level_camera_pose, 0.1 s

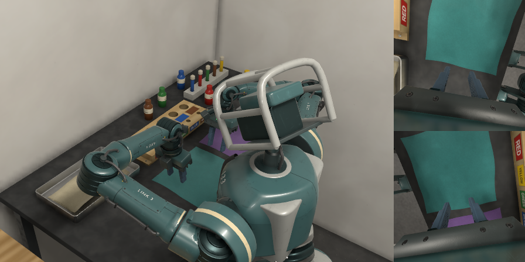R 105 943 1229, -12 98 -16, -79 0 62, 43. L -30 943 1064, 12 98 17, 79 1 -61, 43. Base. Camera 1031, 2 58 81, 100 -4 0
R526736557488598484421500562043 L493736516512598517579501439043 B500500500

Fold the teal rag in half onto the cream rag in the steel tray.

R529741559488598484421501562043 L495740517512598516579500439043
